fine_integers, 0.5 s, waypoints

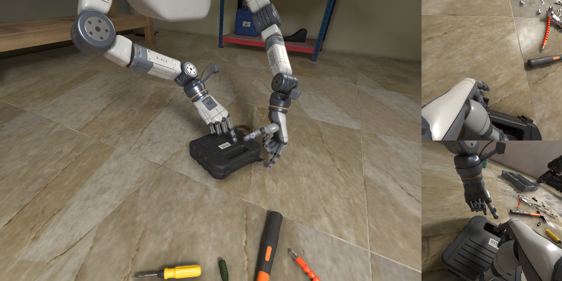R 297 -4 87, 3 28 -96, 100 2 3, 72, tips 15 -12 123, 15 105 124, 6 44 75, -10 40 66, -22 39 59. L 427 39 65, -21 -76 -62, -63 -38 67, 72, tips 15 12 123, 15 -106 123, 6 -44 74, -10 -40 66, -21 -39 60. Camera 763 -429 490, -64 51 -57, 61 79 2
29746,-426,8746,-20636,-21056,-3274,7186,1464,-1236,12292,1498,10537,12378,598,4365,7470,-992,4016,6563,-2175,3874,5929,42669,3876,6519,20661,-8768,1459,7214,1469,1227,12283,1537,-10594,12341,602,-4378,7387,-981,-3996,6596,-2139,-3906,5976

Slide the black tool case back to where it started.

29478,-397,8588,-20585,-21212,-3283,7285,1461,-1343,12258,1551,10700,12324,599,4365,7575,-1018,4026,6620,-2154,3876,5925,42578,3874,6112,20729,-8742,1484,7180,1473,1239,12280,1480,-10563,12325,601,-4379,7397,-984,-3999,6551,-2117,-3908,5943
